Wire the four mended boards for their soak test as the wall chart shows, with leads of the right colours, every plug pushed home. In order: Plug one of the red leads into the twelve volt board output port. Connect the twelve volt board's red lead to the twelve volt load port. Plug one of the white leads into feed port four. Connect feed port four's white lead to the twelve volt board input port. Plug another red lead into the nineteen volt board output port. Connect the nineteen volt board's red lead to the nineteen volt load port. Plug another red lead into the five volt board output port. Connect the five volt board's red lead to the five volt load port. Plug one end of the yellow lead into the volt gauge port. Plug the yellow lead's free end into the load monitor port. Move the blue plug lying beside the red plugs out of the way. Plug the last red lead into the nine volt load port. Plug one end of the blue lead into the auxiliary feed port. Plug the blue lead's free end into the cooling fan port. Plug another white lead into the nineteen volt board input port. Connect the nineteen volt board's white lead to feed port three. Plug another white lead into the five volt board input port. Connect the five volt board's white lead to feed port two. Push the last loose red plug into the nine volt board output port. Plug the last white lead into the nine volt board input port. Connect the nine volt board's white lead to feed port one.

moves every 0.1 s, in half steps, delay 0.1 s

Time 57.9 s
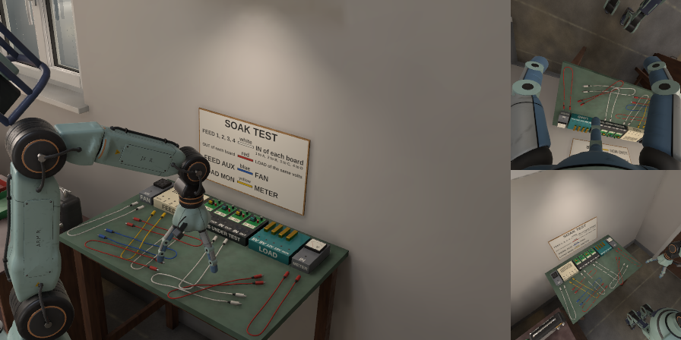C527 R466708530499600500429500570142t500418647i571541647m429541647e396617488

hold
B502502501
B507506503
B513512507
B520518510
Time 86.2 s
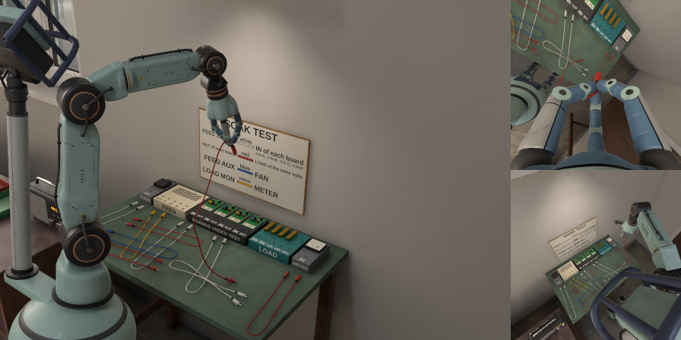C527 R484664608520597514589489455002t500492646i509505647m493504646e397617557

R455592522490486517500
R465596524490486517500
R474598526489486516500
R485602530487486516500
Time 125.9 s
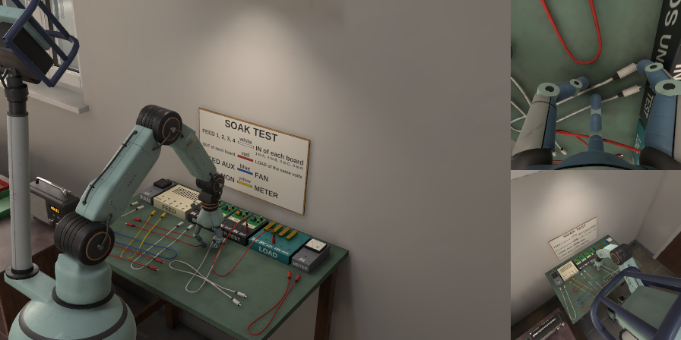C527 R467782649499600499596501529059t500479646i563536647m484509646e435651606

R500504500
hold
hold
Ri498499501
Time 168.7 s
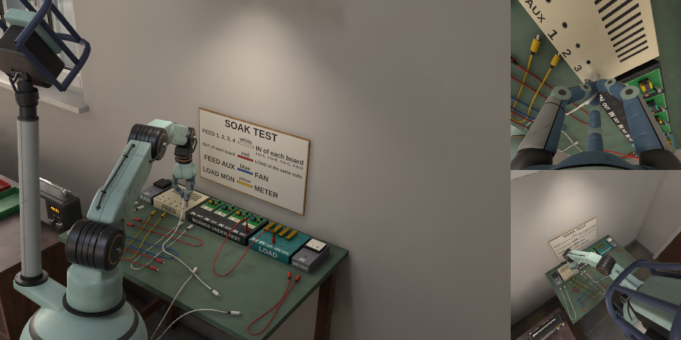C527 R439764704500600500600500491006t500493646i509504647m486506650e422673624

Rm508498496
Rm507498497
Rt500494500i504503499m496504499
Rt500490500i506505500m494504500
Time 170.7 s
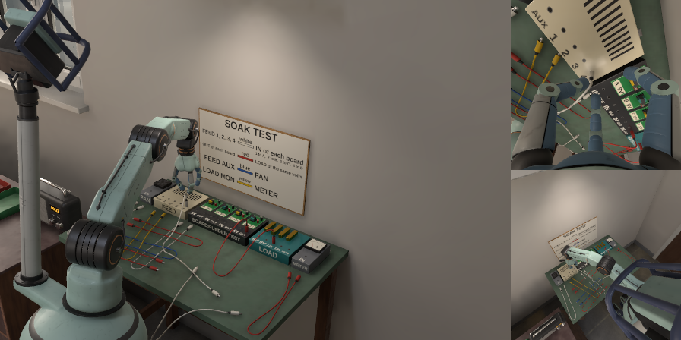C527 R441755707500600500600500490046t500480646i547527647m483509646e423673624

R492414486
R478434468500498500500
R482462473
R493488488
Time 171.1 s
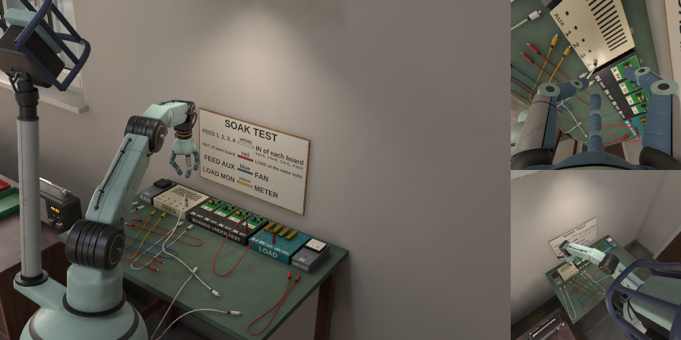C527 R439738703501600501600500491046t500480646i547527647m483509646e422664620

hold
hold
hold
B501503500
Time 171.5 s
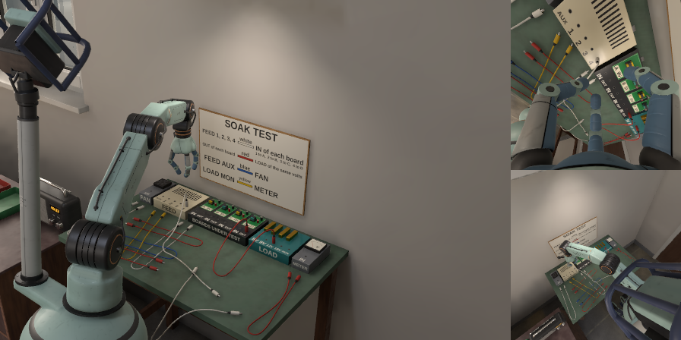C527 R439738703500600500600500491046t500480646i547527647m483509646e421662618

B502509500
B504516500
B506522500
B508527500
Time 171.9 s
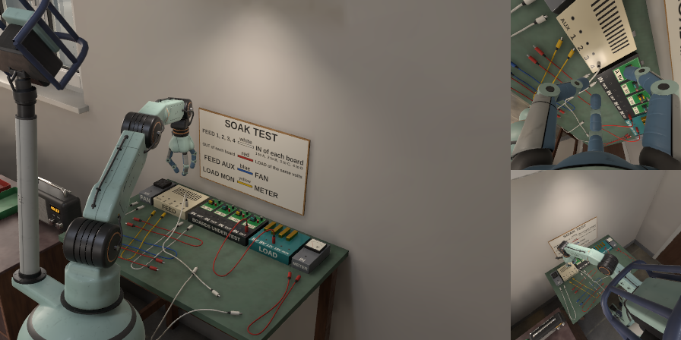C527 R436737706500600500600500491046t500480646i547527647m483509646e419662621

B508531500
B508533499
R498500501 B509533499
B509531500
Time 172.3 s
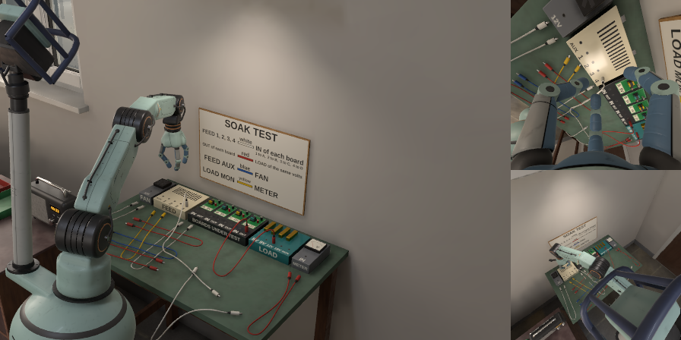C527 R426738717500600500600500490046t500480646i547527647m483509646e410662632

B507527500
B506524500
B505518500
B503511500
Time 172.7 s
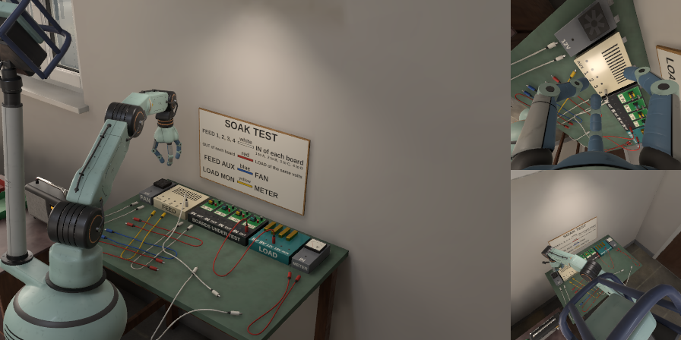C527 R418738727500600500600500490046t500480646i547527647m483509646e402662642

hold
hold
hold
hold
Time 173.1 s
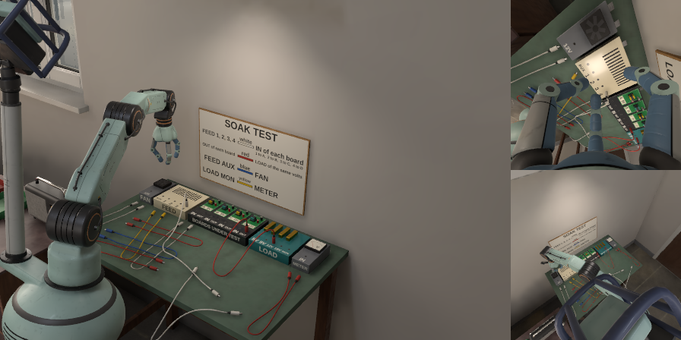C527 R418737728500600500600500490046t500480646i547527647m483509646e400662644

hold
hold
hold
R512502471500506500500
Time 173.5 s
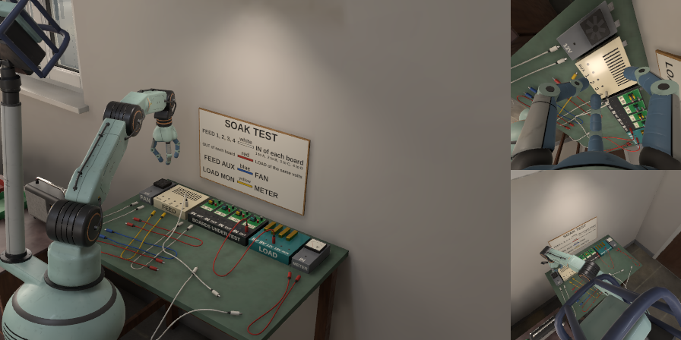C527 R417738728500600500600500490046t500480646i547527647m483509646e400662644

R524504440500514500500
R534504416500520500500
R538506405500524500500
R538506401500526500500
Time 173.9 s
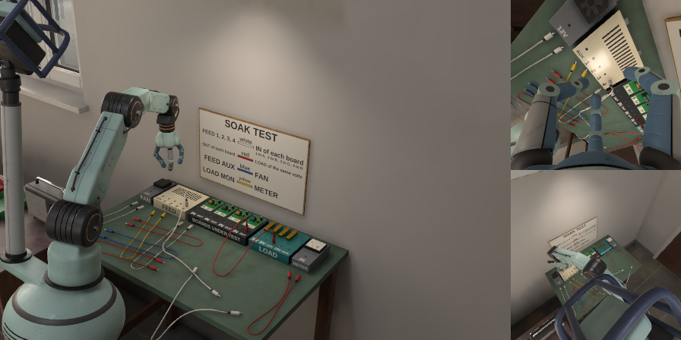C527 R423739714500600500598500479046t500480646i547527647m483509646e402652636

R539506403498526501500
R541506402498528501500
R540506400498530501500
R540506400500530500500
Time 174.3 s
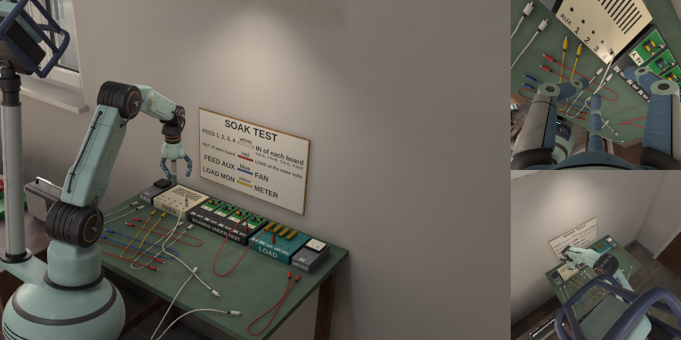C527 R431740692500600500591500459046t500480646i547527647m483509646e404639622

R540508400500530500500
R541508402497532499500
R539506403497534499500
R539506403498536501500
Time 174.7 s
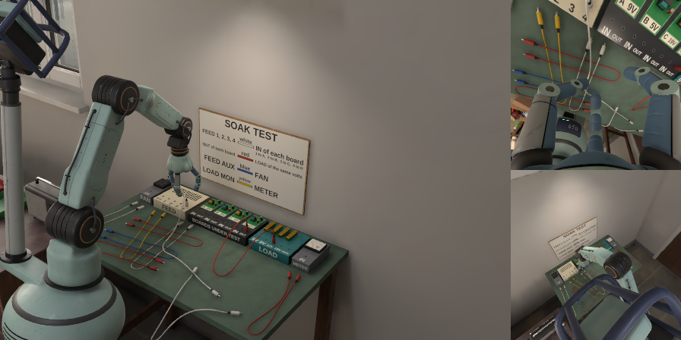C527 R440742670500600501579500438046t500480646i547527647m483509646e405631609

R540506400498538501500
R539506403498538501500
R539508403497540499500
R540508400497542499500
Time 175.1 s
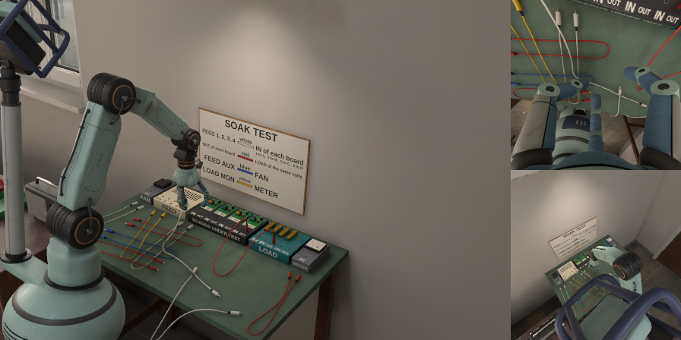C527 R448743648499600501557501418046t500480646i547527647m483509646e405626598

R539506403499542498500
R539506403499542498500
R541508402498544501500
R541508402498544501500
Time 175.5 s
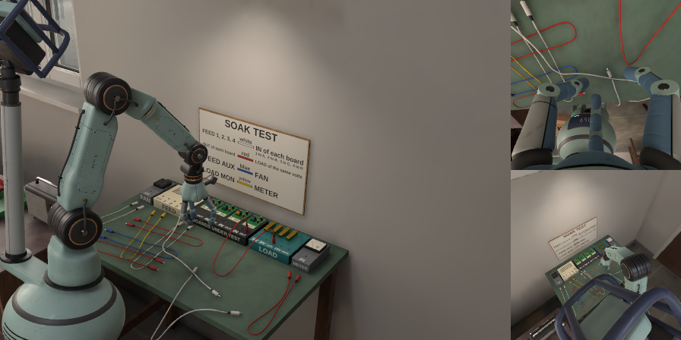C527 R457745627500600501528501404046t500480646i547527647m483509646e405623590

R541506402497544499500
R538508401497544499500
R539514403497546499500
R536534413497544499500
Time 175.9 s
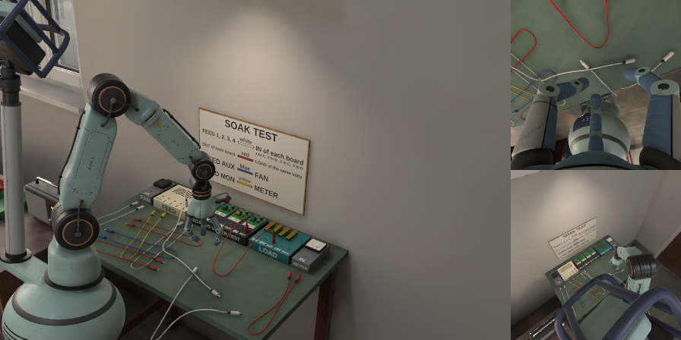C527 R465747605500600501494501400046t500480646i547527647m483509646e407622585

R532556427497538499500
R520580456498528501500
R509596481499518498500
R502590495499508498500
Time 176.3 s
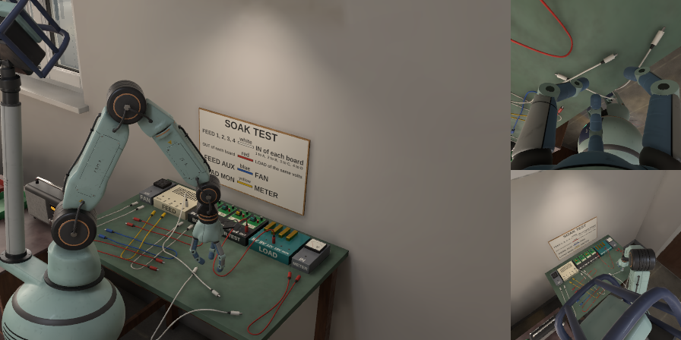C527 R470761592499600501468500405046t500480646i547527647m483509646e418626584

R500570500
R501540502499500498500
R501512502
hold
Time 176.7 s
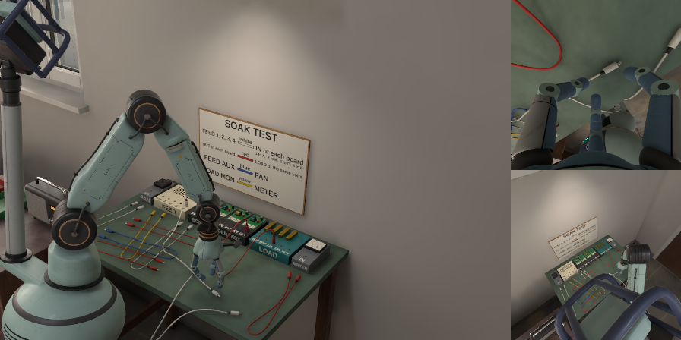C527 R471773591500600500466500406046t500480646i547527647m483509646e430634587

hold
R501510502501496502500
R501522502503490501500
R503528501
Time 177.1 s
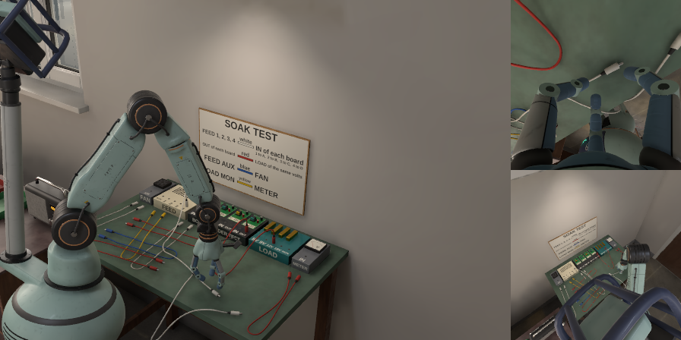C527 R471775592499600500468500405046t500480646i547527647m483509646e431634588

R500526500
R500516500
hold
hold
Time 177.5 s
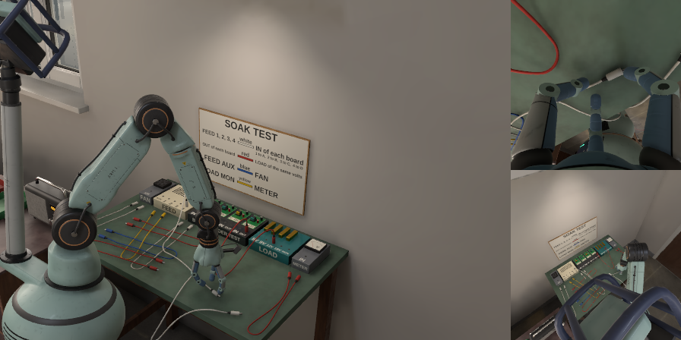C527 R471779592500600501470501405046t500480646i547527647m483509646e435637588

hold
R500502500501500502500
R500504500
R500506500500502500500
R500506500
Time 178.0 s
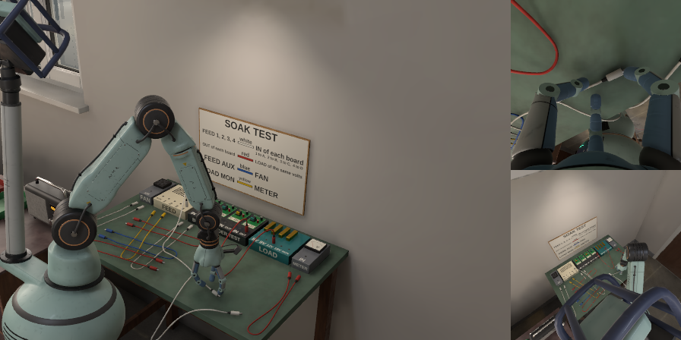C527 R471780592499600501470501405046t500480646i547527647m483509646e435638588

R502506499
R502508499
R501508497
R503508497
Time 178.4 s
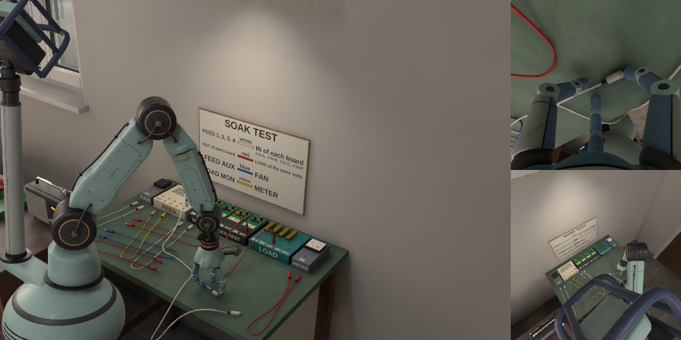C527 R471781591499600501469501405046t500480646i547527647m483509646e437639589

R501506497
Ri501501500
hold
hold
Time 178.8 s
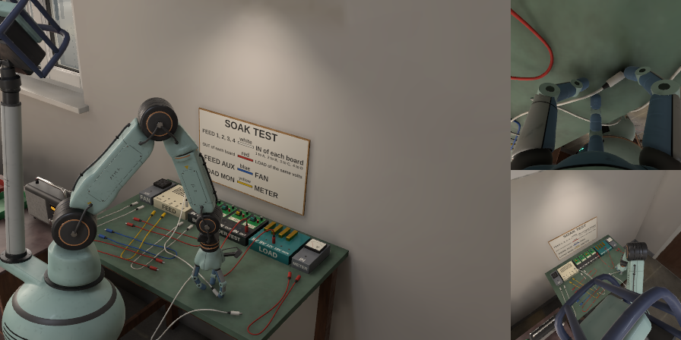C527 R471782591499600501469501405047t500480646i547527647m483509646e438640589

hold
Rt500509501i499500500m507496500
Ri498500500
Rt500511500m507496500
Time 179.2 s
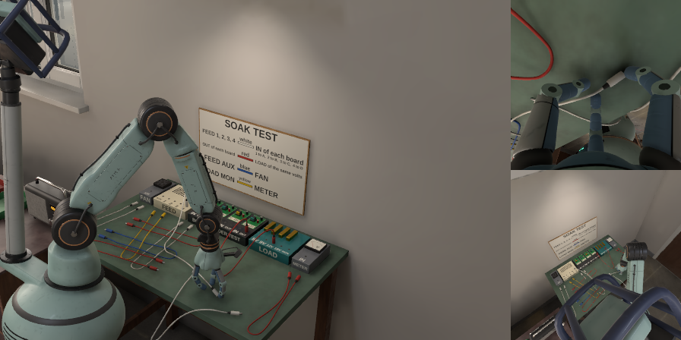C527 R471782591499600501469501405042t500484647i548528646m486508647e437640589

Rt500508499i498499501m507496499
Ri498498501
Rt500502499
Ri499498500
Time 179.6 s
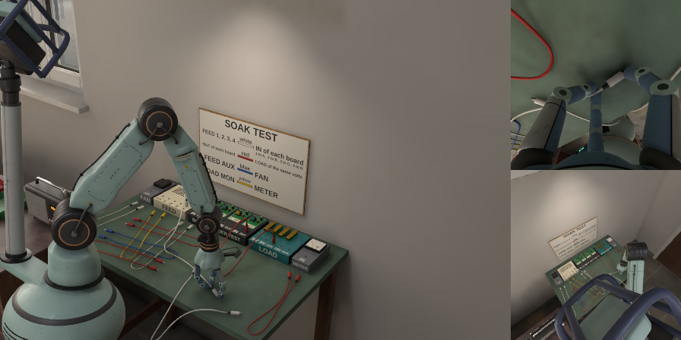C527 R471782591499600501469501405031t500493647i546527647m493504647e437640589

hold
Ri501499499m502499499
Ri502500499
Ri503502499
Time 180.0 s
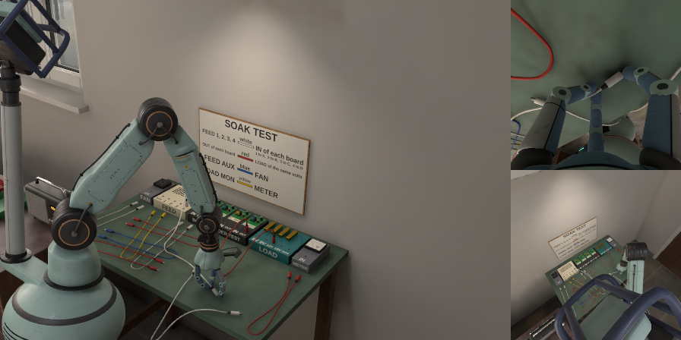C527 R471782591499600501469501405030t500493646i546526647m493504647e437640589

hold
Ri500501500
hold
hold
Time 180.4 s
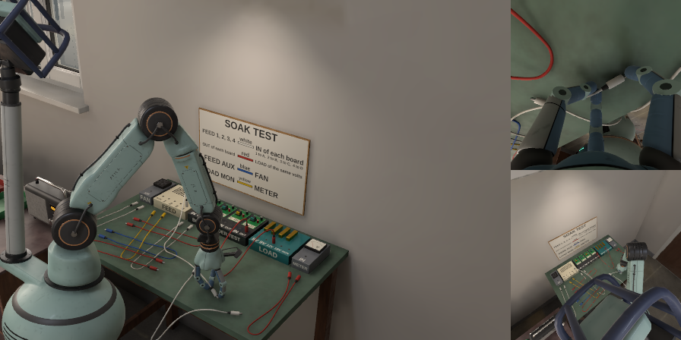C527 R471782591499600501469501405031t500493646i548527646m493504646e438640589

hold
R498498501500500489500
R496498502499500478500
R496498500497498477500
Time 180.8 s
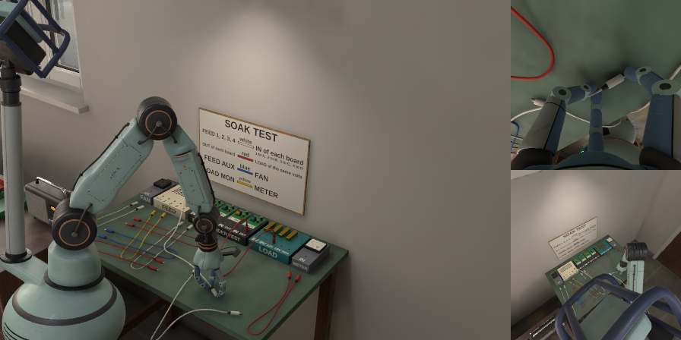C527 R471782591505600501470503405031t500493646i548527646m494504646e437639589

R498498501497498482500
R501498506497500484500
R498498501494500485500
R495498498488498483500
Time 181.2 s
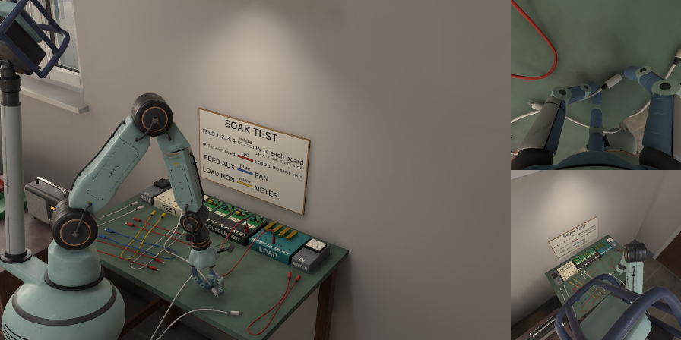C527 R471781592518598499471504405031t500493646i548527646m494504646e434637591

R496498502482500479500
R497498503478500479500
R495498504479500481500
R497498503479500481500
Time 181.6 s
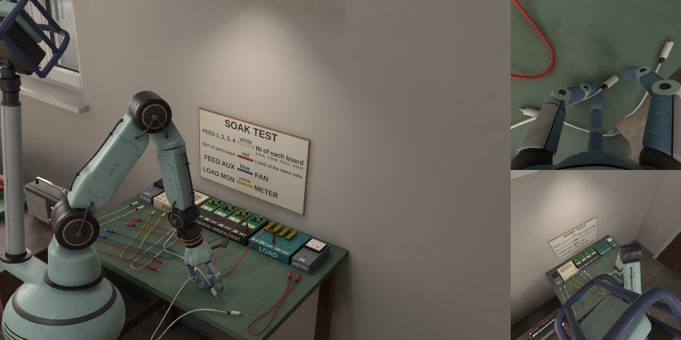C527 R471781591533594486471496404031t500493646i548527646m494505646e431637596

R497500503477502482500
R495500504475502482500
R496498506476504484500
R498500505476504484500
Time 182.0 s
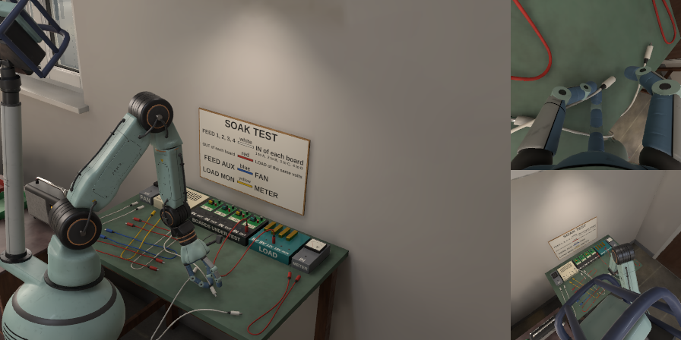C527 R470780592544584470469483406031t500493646i548527646m494505646e430641605

R499502503474504485500
R498502505475506487500
R498502505475508487500
R499504503475508487500
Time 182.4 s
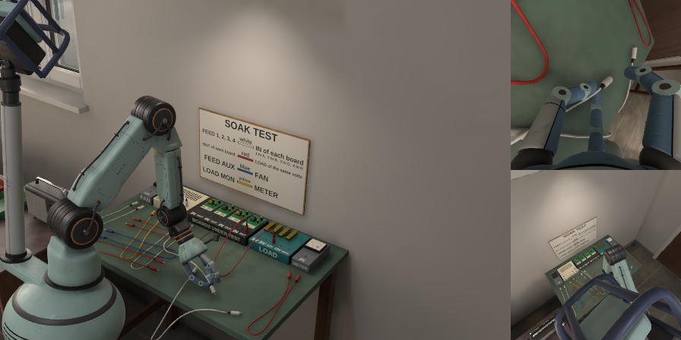C527 R470780592551572453463469412031t500493646i548527646m494505646e430648615

R499504503478508490500
R499502503486506493500
R498500501495502498500
R500500500
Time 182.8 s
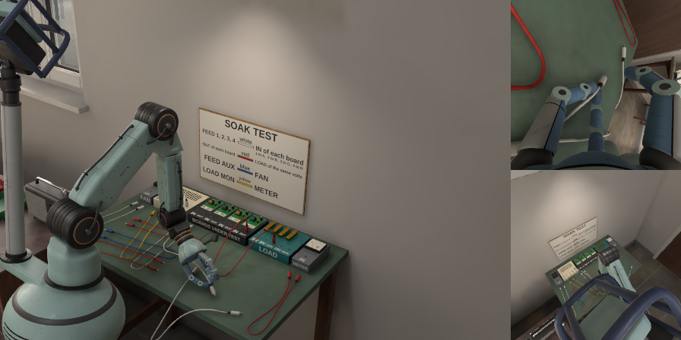C527 R470780592553562441456460419031t500493646i548527646m494505646e430655623

hold
hold
hold
hold
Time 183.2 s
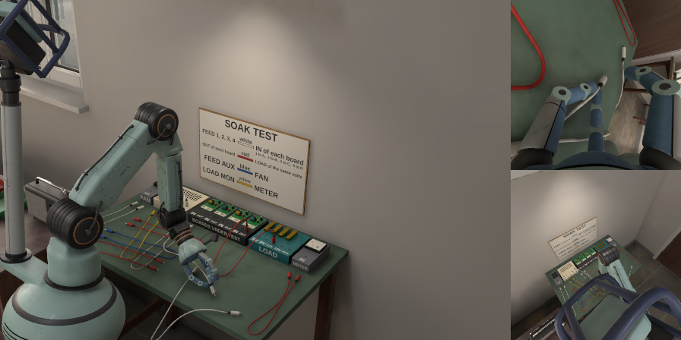C527 R470780592553562442457460419031t500493646i548527646m494505646e430655623

Ri495497501
Ri489494501
Ri494497503
Ri494497503
Ri494497503
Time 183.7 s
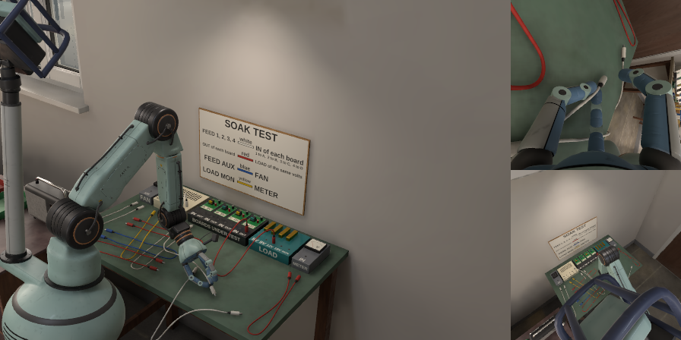C527 R470780592553562442457460419025t500493646i540523648m494505646e430655623

Ri492496502
Ri491495501
Ri490494500
Ri489493499
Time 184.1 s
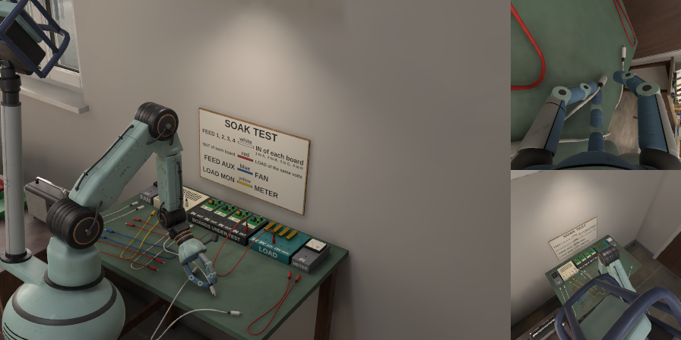C527 R470780592553562442457460419019t500493646i532518651m494505646e430655623

Ri489493499
Ri489494498
Ri489494498
Ri489494497
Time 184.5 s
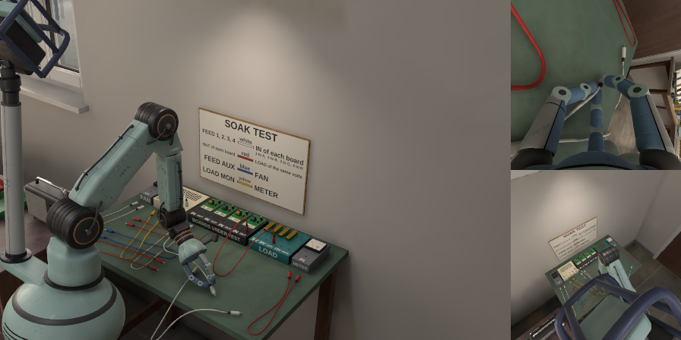C527 R470780592553562442457460419008t500493646i518511649m494505646e430655623

R500498500i489494497
R500496500i492495497
R500496500i489494495
R500492500i488493495
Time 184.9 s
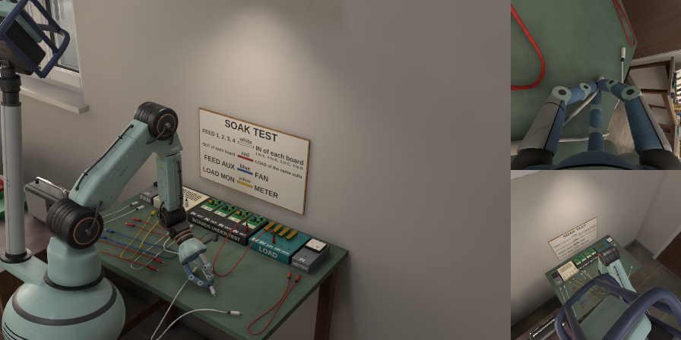C527 R470780592553562442457460419002t500492646i510506648m493504647e430655623

R499472498508494503500m503499498
R501452497518488507500t500503499m505499497
R505436496525486507500t500505498m508500496
R512430497528486505500t500506497i491495494m511500495
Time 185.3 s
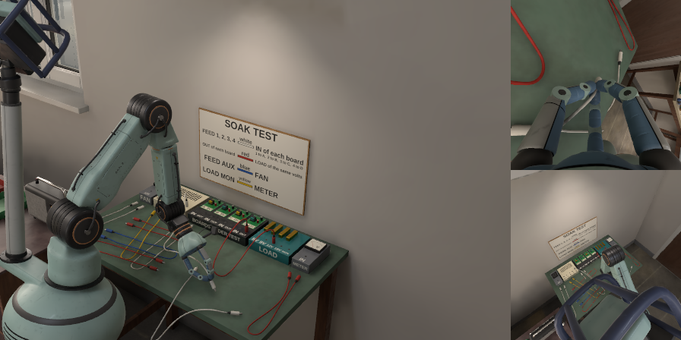C527 R470772592554568451463467413002t500492647i508504648m491503646e426646616

R535424505533486501500t500508496m513500494
R553424512533486497500t500509495m516500492
R555424516528482494500
R546424521524476494500
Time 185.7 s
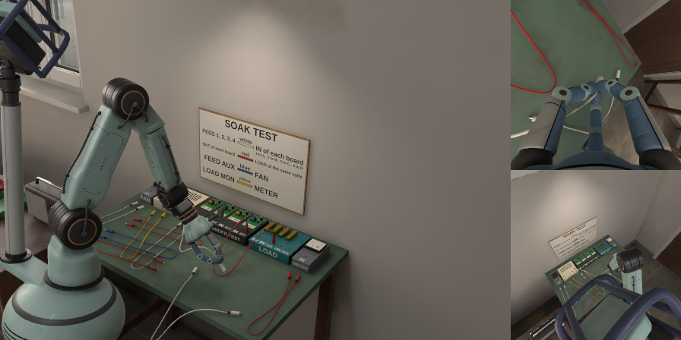C527 R479756595558577475473489404001t500494646i509505648m493504646e415629597

R527434532521472498500
R505454541514468503500
R492472547509466507500
R482486545506466508500
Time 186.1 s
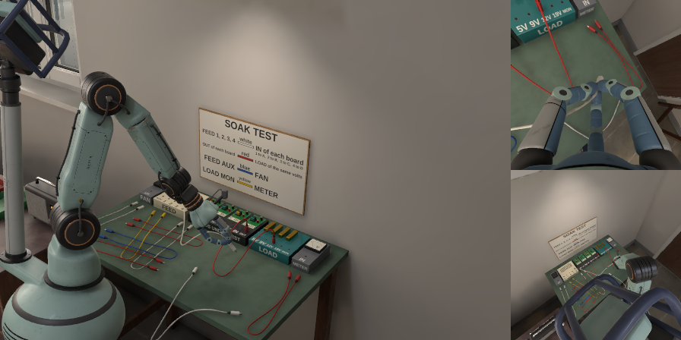C527 R483744603561579499495502400001t500494646i509506648m493505646e403621585

R474494542503466512500
R471496539501466513500
R483498542501464513500
R499498548501466513500
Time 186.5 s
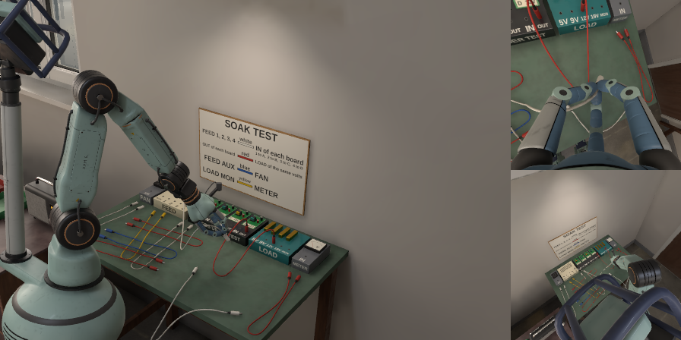C527 R478743612552584514520504402001t500494646i509506648m493505646e399620583

R510498554498466512500
R516498556498464510500
R518498557496464511500
R518496557496466511500
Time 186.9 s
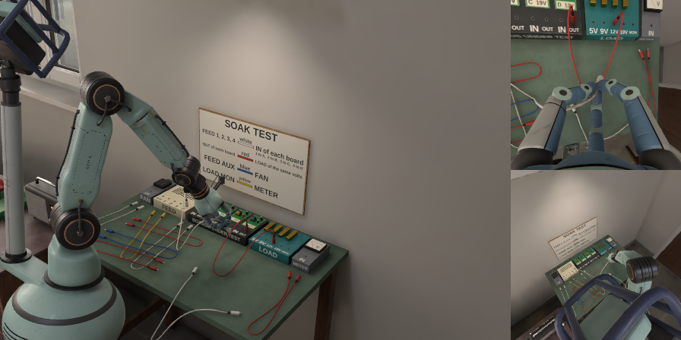C527 R480743624540588526545505411001t500494646i509505648m493505646e403621585

R518496557495466509500
R517498556494466507500
R517498556493466505500
R517498556492466506500
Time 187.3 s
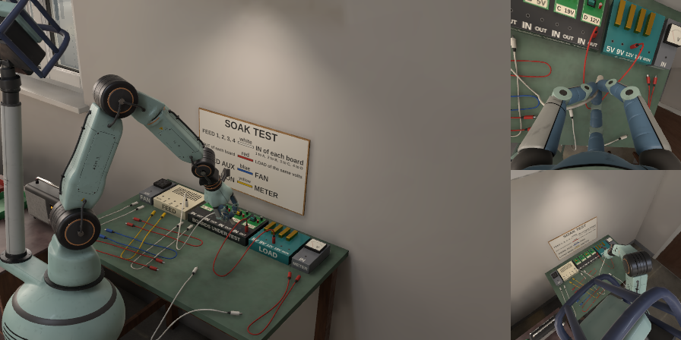C527 R483743637527592530567505426000t500494645i509505648m493505646e410624589

R517500554492466506500
R515500555491466504500
R516498556490466502500
R517500554488466503500
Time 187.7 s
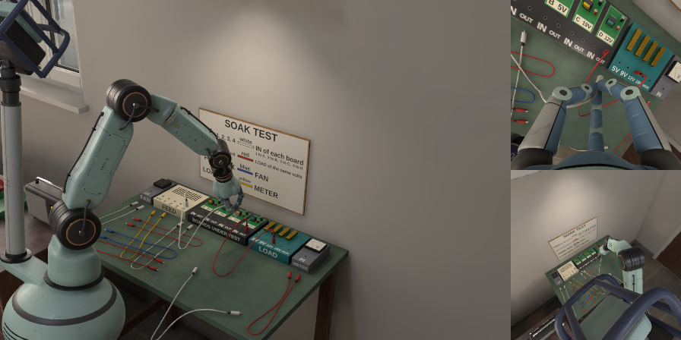C527 R487743649516595528584503445000t500495645i509505648m493505646e417629595

R517506554486466502500
R516512552486468502500
R512522547484470503500
R511534541482472503500
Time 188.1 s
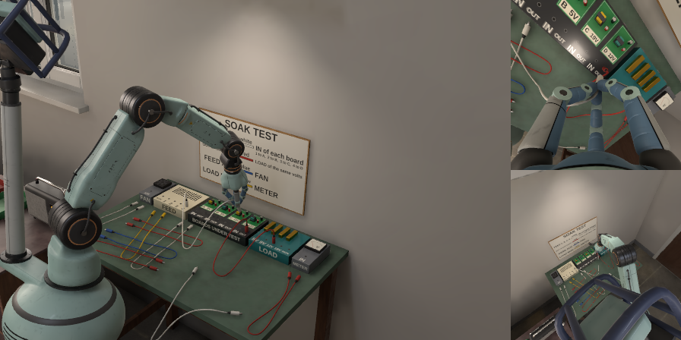C527 R490745660507598520595500468000t500495645i509505648m494505646e424636603

R508544529478472505500
R506550519477474503500
R502554510482482503500
R500550504488488503500
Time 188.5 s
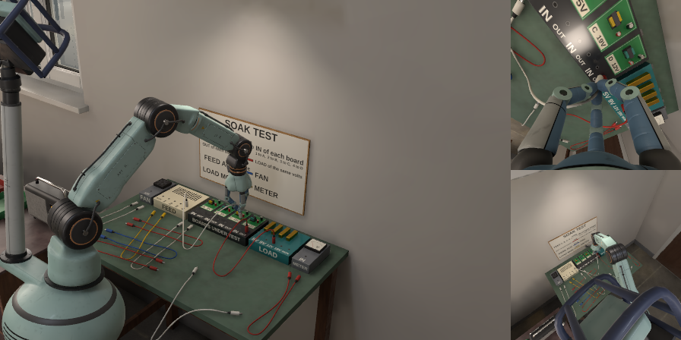C527 R491755665501600505599499487000t500495645i509505647m494505646e432648613

R500530500494494501500
hold
R500500500500500500500
hold
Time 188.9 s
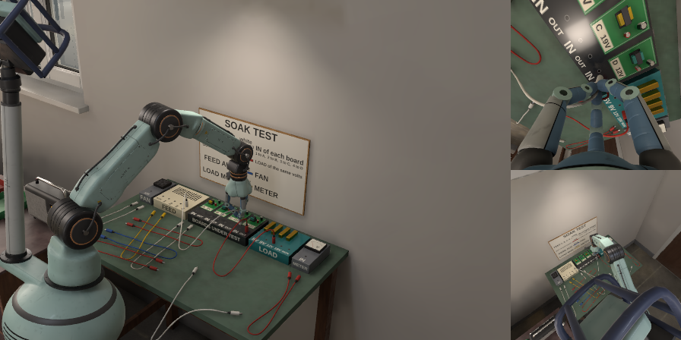C527 R491760665500600500600500491000t500495645i509505647m494505646e434653617

hold
R493504505t500498500m501497499
R489510509t500497501m502495499
R492510506t500497501m503494498
